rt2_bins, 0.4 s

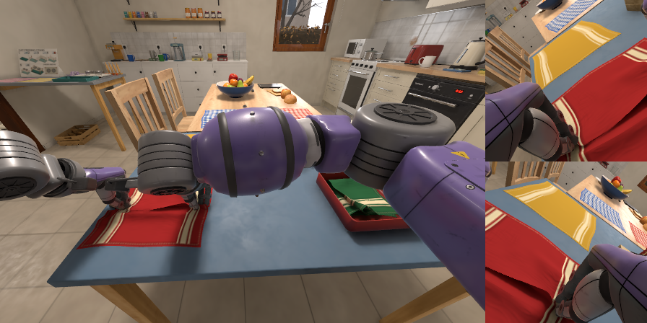R 522 98 15, 1 0 -100, 100 -2 1, 0, tips 14 39 125, 20 51 126, 4 49 125, -12 47 122. L 525 274 15, 0 0 -100, -100 2 0, 0, tips 14 -44 123, 22 -47 125, 3 -45 124, -13 -47 121. Base. Camera 234 -5 335, 82 -4 -57, -5 -100 0

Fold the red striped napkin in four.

0 128 129 131 128 128 128 255 128 128 128 128 128 128 128 128 128 128 128 128 128 128 136 128 128 128 149 126 163 135 130 98 133 126 102 131 127 105 128 128 128 128
